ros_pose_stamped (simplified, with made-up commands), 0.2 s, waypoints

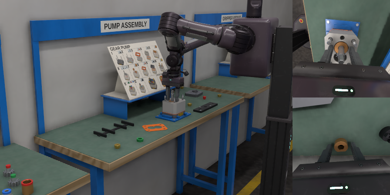R 633 -377 875, 17 -1 -99, 8 100 0, 52. L 429 92 952, 0 1 -100, 98 -18 0, 45. Base. Camera -281 1793 1444, 44 -86 -26, -89 -46 1
right_pose: {position: {x: 0.6327, y: -0.3774, z: 0.8753}, orientation: {x: 0.039, y: 0.996, z: -0.002, w: 0.086}}
right_gripper: {position: 0.0518}
left_pose: {position: {x: 0.4292, y: 0.0919, z: 0.9517}, orientation: {x: -0.768, y: -0.640, z: -0.003, w: 0.004}}
left_gripper: {position: 0.0447}
base: {forward: 0.0000, left: 0.0000, turn_left: 0.000}

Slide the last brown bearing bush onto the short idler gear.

right_pose: {position: {x: 0.6322, y: -0.3776, z: 0.8734}, orientation: {x: 0.039, y: 0.995, z: -0.002, w: 0.087}}
left_pose: {position: {x: 0.4289, y: 0.0920, z: 0.9518}, orientation: {x: -0.768, y: -0.640, z: -0.003, w: 0.003}}
left_gripper: {position: 0.0527}
base: {forward: 0.0000, left: 0.0001, turn_left: 0.000}
